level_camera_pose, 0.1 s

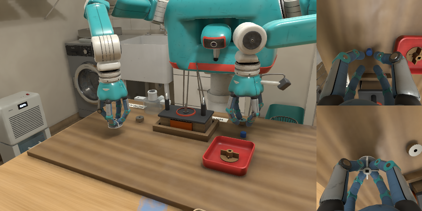R -147 325 685, -1 100 0, 98 1 -18, 10, tips 0 -15 122, 10 0 121, 0 9 121, -14 0 121. L 211 313 625, 1 100 1, 28 0 -96, 28, tips 0 21 123, 21 0 123, 0 -21 123, -21 0 123. Base. Camera 383, -3 38 92, 100 7 0
R463581421499600500598501482010t500500500i500500500m500500500r500500500 L553578406501600501528500404028t500500500i500500500m500500500r500500500 B500500500

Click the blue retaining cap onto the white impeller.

R471574422499600500599501489000t500509496i488500494m500488493r512500494 Li499500499
